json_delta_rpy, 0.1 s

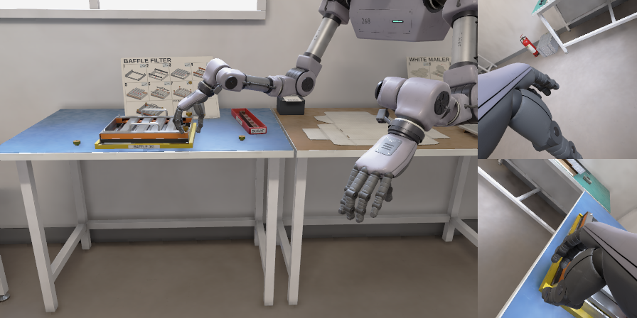R 608 -336 852, 0 0 -100, 91 -42 0, 40, tips 15 19 125, 23 74 125, 5 74 125, -14 78 122, -34 75 109. L 594 425 885, 0 0 -100, -100 0 0, 96, tips 15 12 123, 26 -105 124, 5 -106 125, -16 -106 122, -40 -102 103. Base. Camera 1176 866 1225, -51 -79 -34, -84 54 1

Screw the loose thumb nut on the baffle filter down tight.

{"right": {"position": {"x": -7.0, "y": -15.4, "z": -0.1}, "grip": 0.41}}
